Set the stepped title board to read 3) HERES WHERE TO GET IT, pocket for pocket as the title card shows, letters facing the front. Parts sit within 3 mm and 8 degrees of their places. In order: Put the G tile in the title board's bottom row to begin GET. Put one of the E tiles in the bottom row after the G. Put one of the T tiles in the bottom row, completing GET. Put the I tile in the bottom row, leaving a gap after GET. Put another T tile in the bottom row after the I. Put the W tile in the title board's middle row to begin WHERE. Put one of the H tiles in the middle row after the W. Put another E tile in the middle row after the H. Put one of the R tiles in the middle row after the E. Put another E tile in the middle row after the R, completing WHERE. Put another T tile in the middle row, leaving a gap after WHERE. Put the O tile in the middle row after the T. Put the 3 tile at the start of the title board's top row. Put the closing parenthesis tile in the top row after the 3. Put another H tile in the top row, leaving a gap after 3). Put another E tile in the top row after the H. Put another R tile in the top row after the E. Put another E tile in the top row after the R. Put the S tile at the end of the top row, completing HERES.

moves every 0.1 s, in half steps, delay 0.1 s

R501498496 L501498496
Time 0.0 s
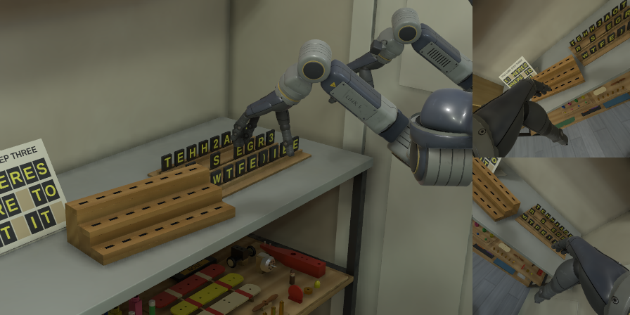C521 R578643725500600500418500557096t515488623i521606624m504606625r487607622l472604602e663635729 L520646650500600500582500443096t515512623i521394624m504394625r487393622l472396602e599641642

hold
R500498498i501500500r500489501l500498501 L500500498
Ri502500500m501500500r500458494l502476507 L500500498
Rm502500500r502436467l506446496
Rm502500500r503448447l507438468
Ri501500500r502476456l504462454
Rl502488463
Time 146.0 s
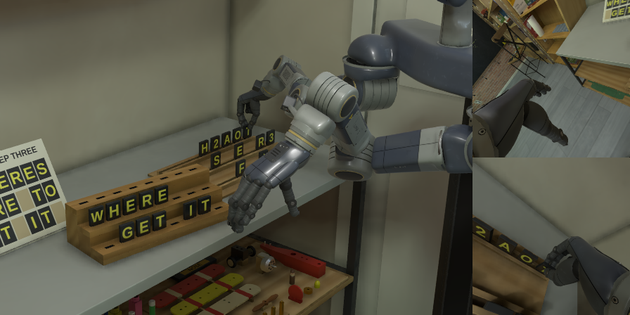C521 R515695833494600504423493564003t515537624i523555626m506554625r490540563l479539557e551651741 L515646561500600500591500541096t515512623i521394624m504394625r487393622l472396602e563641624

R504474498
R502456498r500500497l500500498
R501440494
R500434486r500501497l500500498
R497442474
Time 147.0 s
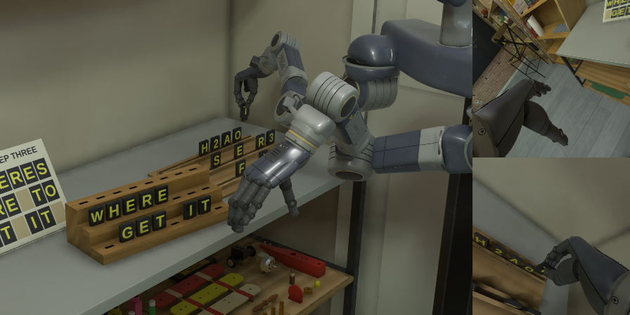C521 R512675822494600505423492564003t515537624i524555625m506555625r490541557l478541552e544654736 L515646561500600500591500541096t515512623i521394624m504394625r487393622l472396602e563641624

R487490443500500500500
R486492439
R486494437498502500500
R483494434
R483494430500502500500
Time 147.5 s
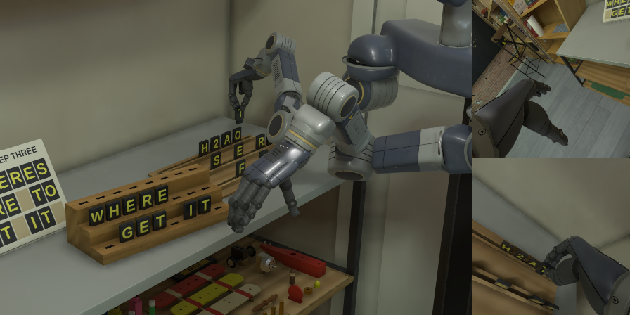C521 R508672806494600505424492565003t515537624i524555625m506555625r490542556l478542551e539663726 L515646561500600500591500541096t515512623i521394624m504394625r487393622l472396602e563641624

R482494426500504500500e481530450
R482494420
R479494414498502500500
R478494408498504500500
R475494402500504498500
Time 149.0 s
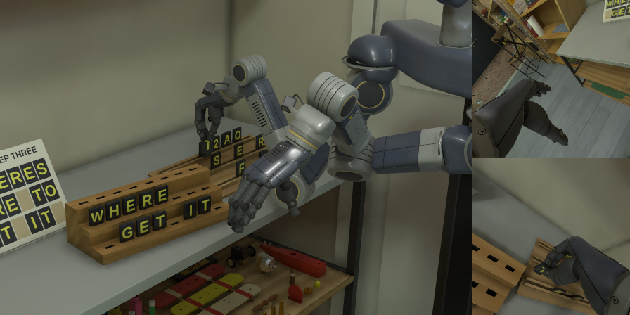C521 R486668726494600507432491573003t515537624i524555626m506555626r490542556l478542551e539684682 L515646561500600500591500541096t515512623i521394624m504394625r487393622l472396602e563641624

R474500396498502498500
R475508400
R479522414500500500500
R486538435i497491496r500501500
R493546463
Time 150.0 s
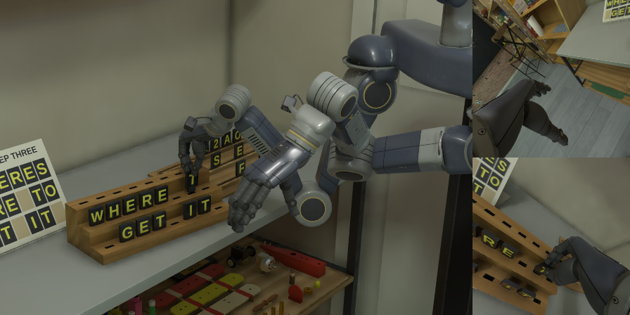C521 R478679697495600506433492574003t515537624i523555625m506555626r490543556l478542551e549689672 L515646561500600500591500541096t515512623i521394624m504394625r487393622l472396602e563641624

R502500500
R502504502
R502506504
R504508501
R504508499
R502508500
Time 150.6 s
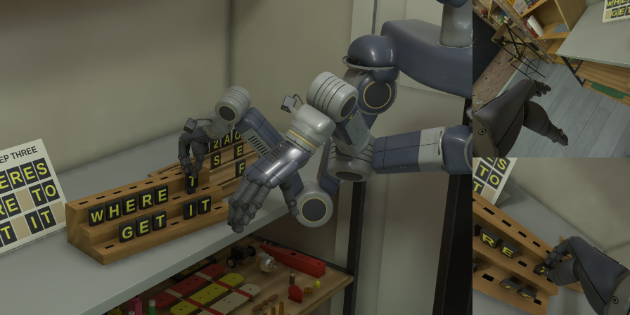C521 R478681698495600506433492574003t515537624i523555625m506555626r490543556l478542551e550690672 L515646561500600500591500541096t515512623i521394624m504394625r487393622l472396602e563641624

R502508500
R502508500
R502506500
R504506499
R504506499
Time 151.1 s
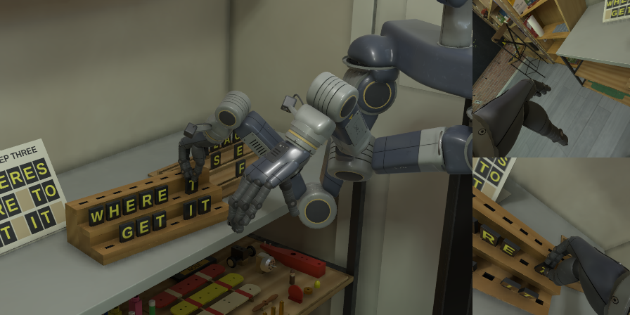C521 R478683698495600506433492574002t515537624i523555625m506555626r490543556l478542551e552690672 L515646561500600500591500541096t515512623i521394624m504394625r487393622l472396602e563641624

hold
hold
R502506502t501513496i499493498m499493497
Rt500505499i500497499m500497499
R504502501t500499500i500501500m500501500
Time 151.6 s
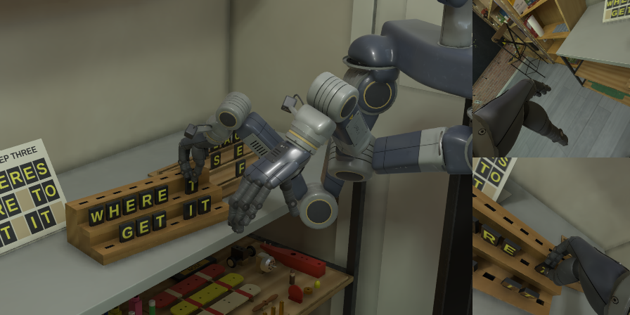C521 R477684698494600507433491574003t515537624i523555625m506554625r490543556l478542551e553691672 L515646561500600500591500541096t515512623i521394624m504394625r487393622l472396602e563641624

R504498501t500498500i500502500m500502500
R504496501t500497500i500503500m500503500
R504492499t500496500i500504500m500504500
R504480499t500493500i500507500m500508500r500498503l500500502
R502468502t500496500i500506500r500498507l500499503
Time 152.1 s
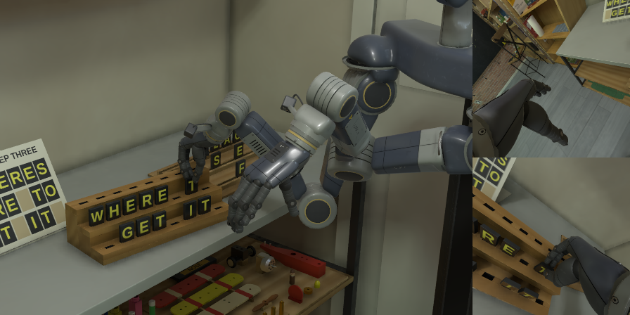C521 R478683698495600506433492574010t515533624i523558625m506558626r490543556l478542551e552690672 L515646561500600500591500541096t515512623i521394624m504394625r487393622l472396602e563641624

R507466521l501497504
R514470545500498500500r500500503l501498505
R519480572r500500502l500500503
R524492594500496500500r500500502l500500503
R527502601
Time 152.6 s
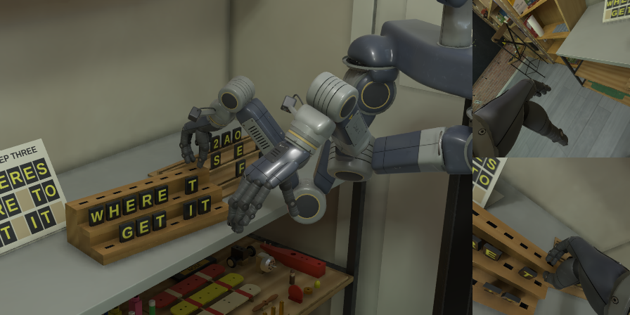C521 R480676708495600506432492573020t515529624i523564625m506565626r490541563l478539557e546688674 L515646561500600500591500541096t515512623i521394624m504394625r487393622l472396602e563641624

R527504603500496502500r500500502l501499502
R527506603500496502500r500500502
R526506604500496500500
R525506602500496500500
R527506603502496502500
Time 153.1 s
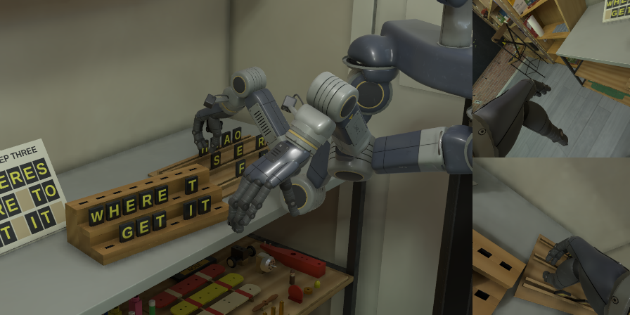C521 R487677737495600505429493570020t515529624i523564625m506565626r490540566l479539559e544687683 L515646561500600500591500541096t515512623i521394624m504394625r487393622l472396602e563641624

R527506603502496502500
R527506603500496500500
R527506601
R527506601500496502500
R527506599502496502500
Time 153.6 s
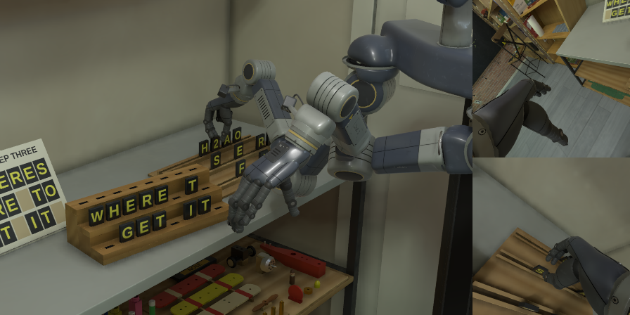C521 R493680766495600505427493568020t515529624i523564625m506565626r490540566l479539559e540682696 L515646561500600500591500541096t515512623i521394624m504394625r487393622l472396602e563641624

R526504595502498500500
R524504590500498500500
R521504584502496502500
R520504576502496502500
R519504572
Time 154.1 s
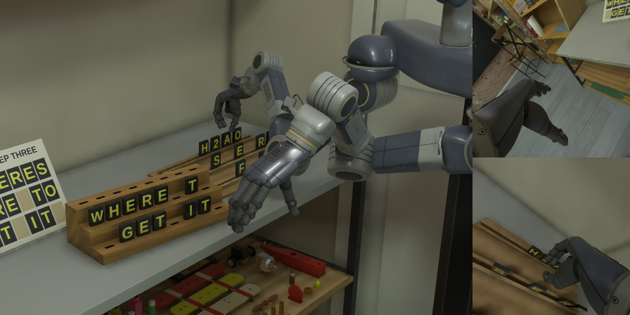C521 R500682792494600505424492565020t515529624i523564625m506565626r490540566l479539559e538673712 L515646561500600500591500541096t515512623i521394624m504394625r487393622l472396602e563641624

R519504568
R516504564502498500500
R516504560
R515506556
R515510553
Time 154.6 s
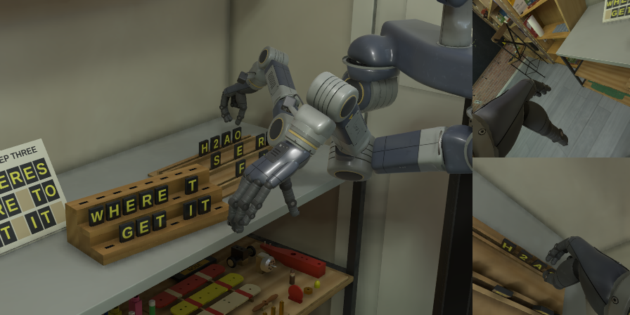C521 R504683812494600505423493563020t515529624i523564625m506565626r490540566l479539559e540664726 L515646561500600500591500541096t515512623i521394624m504394625r487393622l472396602e563641624

R514512547
R511520535
R507526521
R505518507
hold
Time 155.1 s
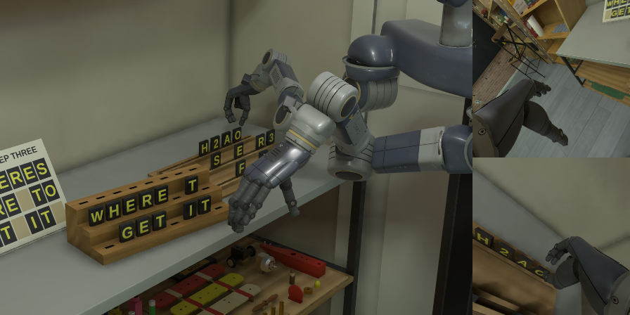C521 R507689823494600505423493563020t515529624i523564625m506565626r490540566l479539559e544658733 L515646561500600500591500541096t515512623i521394624m504394625r487393622l472396602e563641624

hold
hold
R504516499t500504500i500496500m500495500
R504530501t500505500i500495500m500494500
R504526499t500505500i500495500m500494500
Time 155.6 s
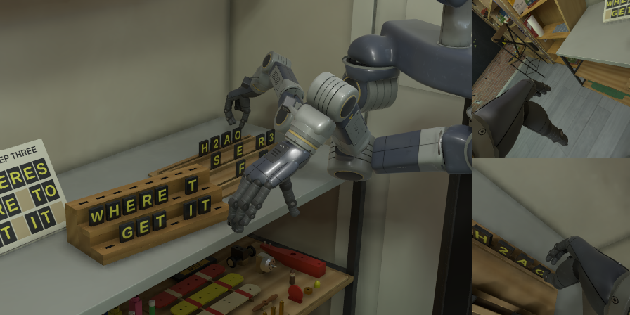C521 R507691823494600505423492563019t515530624i523564626m506564626r490540566l479539559e544659733 L515646561500600500591500541096t515512623i521394624m504394625r487393622l472396602e563641624

R502512500t500505500i500494500m500494500
R502504500t500504500i500495500m500494500
Rt500504500i500494500m500494500
Rt500501499i500497499m500498499
Rt501508497i500497498m500497497r500500499
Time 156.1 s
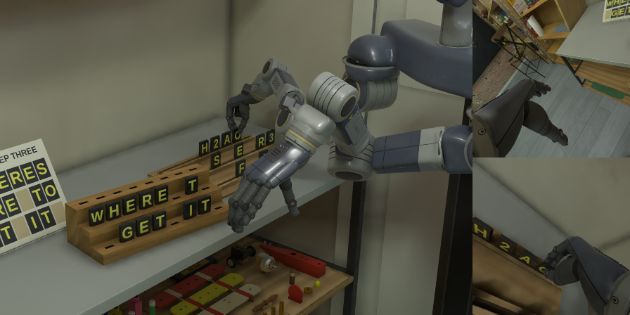C521 R507695824494600505423492563005t515535625i524556626m506555626r490540566l479539559e545660732 L515646561500600500591500541096t515512623i521394624m504394625r487393622l472396602e563641624

Rt501515494i499495497m500495496r500500497l500500498
Rt502519493i498493497m499492496l501500497
R504496498t502517494r500500497
R504490498i498492497r500500497l501501497
R502476498
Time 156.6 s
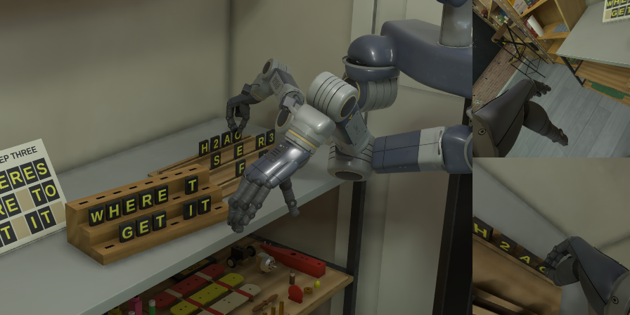C521 R507695824494600505423492563003t515537624i523555625m506555625r490540563l479539557e545660732 L515646561500600500591500541096t515512623i521394624m504394625r487393622l472396602e563641624

R502458498r500500497l500500498
R501440494r500500497l500500498
R500430486
R498438472r500501497l500501498
R495450458498500500500
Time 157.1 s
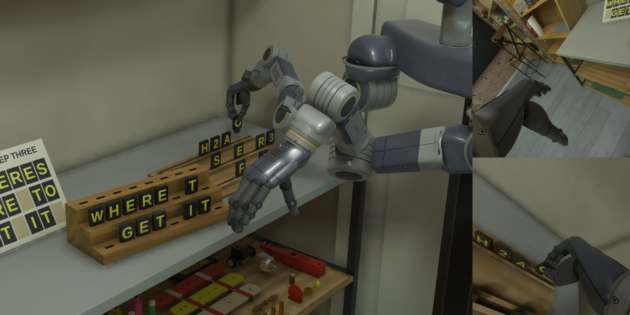C521 R507683822494600505423492563003t515537624i523555625m506554625r490540559l479540553e543657733 L515646561500600500591500541096t515512623i521394624m504394625r487393622l472396602e563641624

R494462450
R493472446r500501499l500501499
R493482442
R492486439500502500500
R492490435500504500500t501516494r499501499l500501499
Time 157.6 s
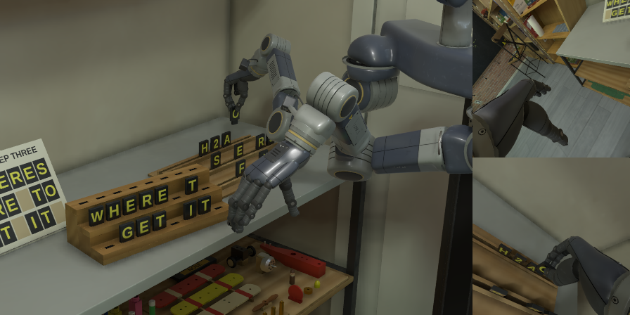C521 R504674809494600505423492564003t515537624i523555625m506554625r490542557l478541551e539662726 L515646561500600500591500541096t515512623i521394624m504394625r487393622l472396602e563641624

R491492433
R491494429498502500500
R489494427498504500500
R488494421
R487492415500504500500
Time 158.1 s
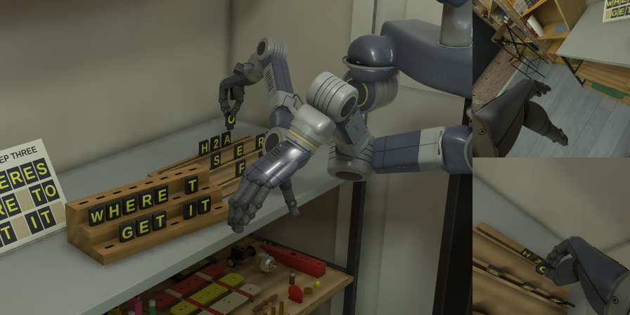C521 R501672789494600505425492566003t515537624i523555625m506555625r490543556l478542551e536671714 L515646561500600500591500541096t515512623i521394624m504394625r487393622l472396602e563641624

R486492411
R486492405498504500500
R485492401498506500500
R485492399
R485492399498504498500
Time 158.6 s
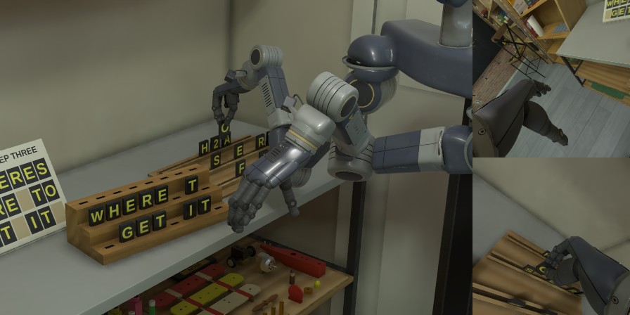C521 R497670764493600506429491569003t515537624i523555625m506555625r490543556l478542551e537680699 L515646561500600500591500541096t515512623i521394624m504394625r487393622l472396602e563641624

R485492399498506498500
R485492397500504500500
R485492397500504500500
R485492399498504500500
R483494399498504500500
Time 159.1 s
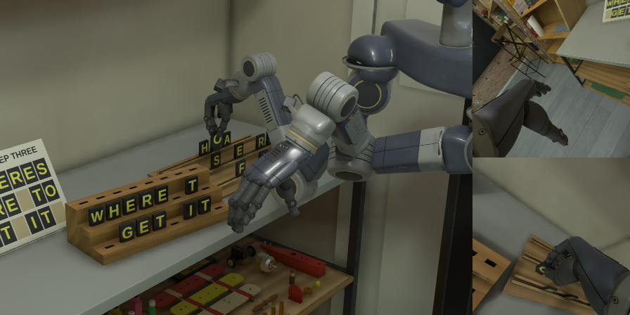C521 R492668736494600506432491572003t515537624i523555625m506555625r490543556l478542551e541685686 L515646561500600500591500541096t515512623i521394624m504394625r487393622l472396602e563641624

R483500399500504498500
R485508403
R489524419
R492538440
R496544468
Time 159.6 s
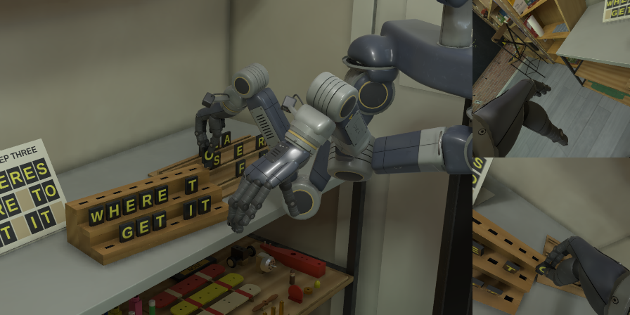C521 R487671709495600506434492574003t515537624i523555625m506555625r490543556l478542551e545688676 L515646561500600500591500541096t515512623i521394624m504394625r487393622l472396602e563641624

R500542488
R503524496
hold
R502498500
hold
hold
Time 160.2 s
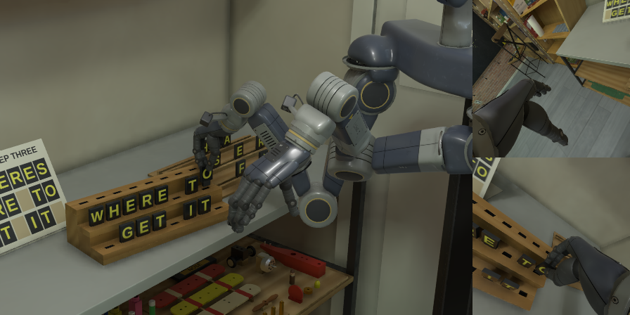C521 R486679705495600506433492574003t515537624i523555625m506555625r490543556l478542551e554691675 L515646561500600500591500541096t515512623i521394624m504394625r487393622l472396602e563641624

R502502500500498502500
R500508500500494502500
R502510502
R502508500
R502506500
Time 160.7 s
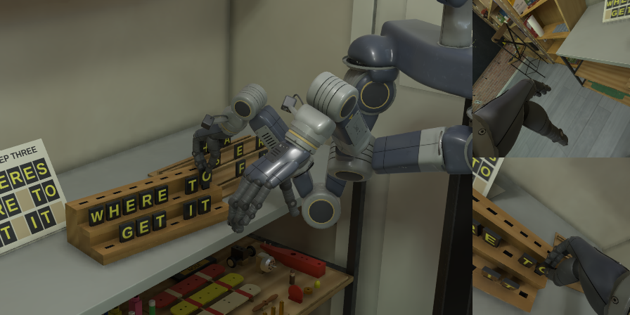C521 R486681705494600506431492572003t515537624i523555625m506555625r490543556l478542551e556692675 L515646561500600500591500541096t515512623i521394624m504394625r487393622l472396602e563641624

R502508500
R502508500
R502508500
R504508499
R504508498
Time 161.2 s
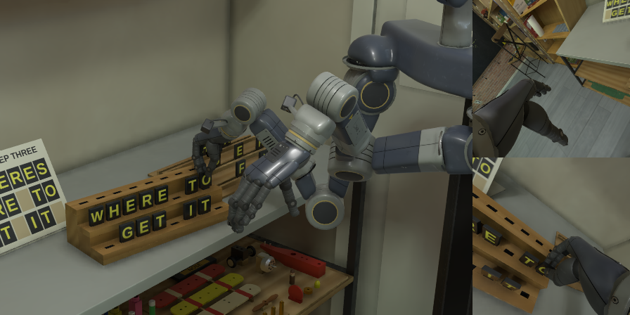C521 R486684705494600506432492572003t515537624i523555625m506555625r490543556l478542551e558693675 L515646561500600500591500541096t515512623i521394624m504394625r487393622l472396602e563641624

R502504498
hold
hold
R502502500t500511497i499494498m500494497
Rt500503499i500498499m500498499
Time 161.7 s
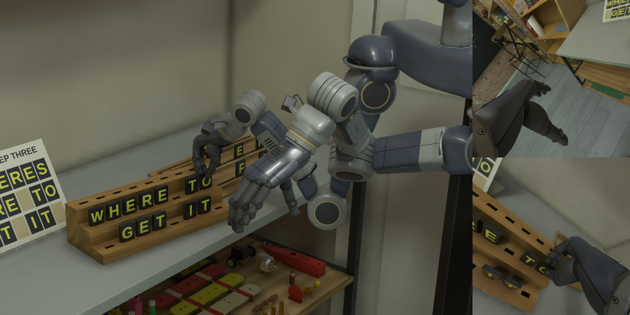C521 R486684705494600506432491572003t515537624i523555625m506555625r490543556l478542551e559693675 L515646561500600500591500541096t515512623i521394624m504394625r487393622l472396602e563641624

Rt500499500i500501500m500501500
R502500500t500498500i500503500m500503500
R502498500t500497500i500504500m500504500
R502492500t500496500i500505500m500505500
R502480500t500494500i500506500m500507500r500498503l500499501
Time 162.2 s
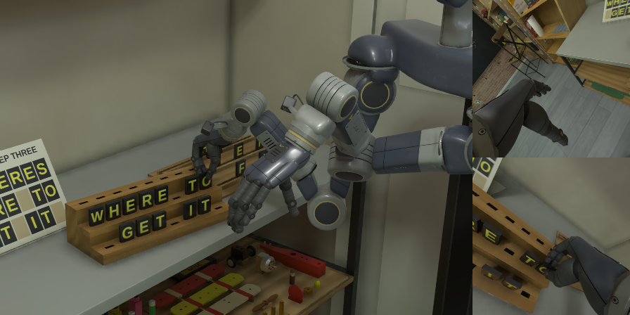C521 R486684705494600506432492572009t515534624i523559625m506558625r490543556l478542551e559693675 L515646561500600500591500541096t515512623i521394624m504394625r487393622l472396602e563641624

R504470501t500496500r500498506l501498505
R512466519i500503500r500499505l500498504
R522468542500498500500r500500503l501498506
R529480567r500500502
R537494586500496500500r500500502l501500504
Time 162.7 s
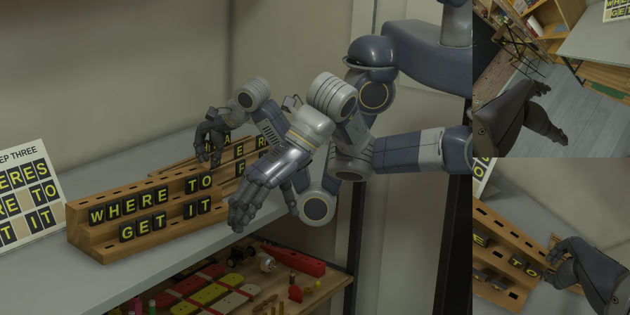C521 R489677712494600506431492572020t515529624i523564625m506564625r490541561l478539556e553691676 L515646561500600500591500541096t515512623i521394624m504394625r487393622l472396602e563641624

R543500595500496500500m501500500r500500502l501500502
R543502597500496500500r500500502
R543506595r500500502l500500501
R543506595500498500500r500500502
R543506597500496500500
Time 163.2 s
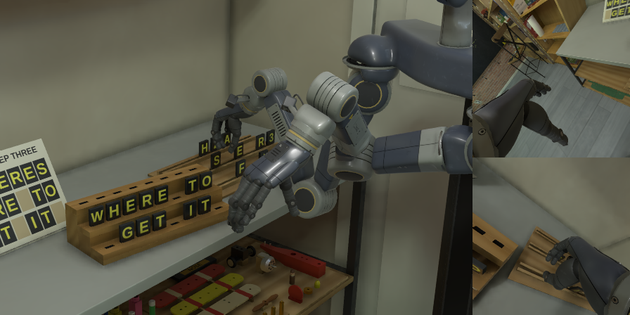C521 R500678739494600505429492570020t515529624i523564625m507564625r490541565l479539559e552690683 L515646561500600500591500541096t515512623i521394624m504394625r487393622l472396602e563641624

R543506597
R543506597502498502500
R543504595502498502500
R543504595502496500500
R541506596
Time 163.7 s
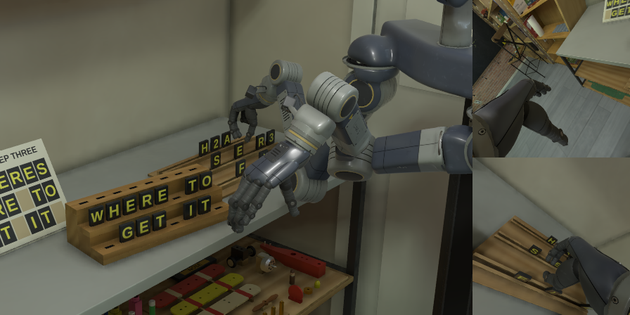C521 R511680766494600505426492567020t515529624i523564625m507564625r490541566l478539560e547686695 L515646561500600500591500541096t515512623i521394624m504394625r487393622l472396602e563641624

R540506594500498500500
R540506592500498500500
R539504586502496502500
R537504580
R534504574502498500500
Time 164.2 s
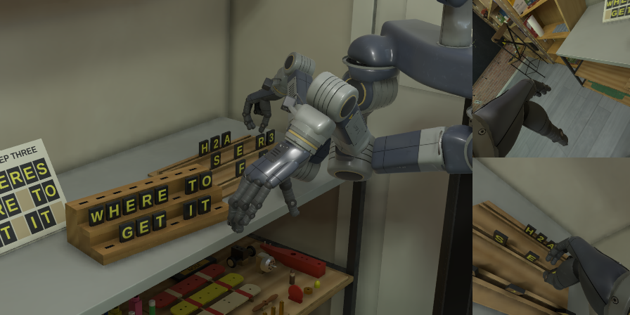C521 R521682792493600504424492564020t515529624i523564625m507564625r490541566l478539560e545678712 L515646561500600500591500541096t515512623i521394624m504394625r487393622l472396602e563641624

R531504571
R531504567
R529506565
R528510561
R525514555
